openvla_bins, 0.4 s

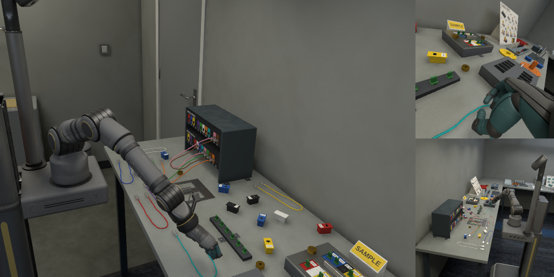R 9 339 964, 16 77 62, 70 36 -62, 6, tips 15 26 89, 15 53 90, 5 36 62. Base. Camera 706, 5 -93 -36

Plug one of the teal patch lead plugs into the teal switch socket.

123 90 182 170 40 77 38 128 128 128 128 128 128 128 128 128 128 128 128
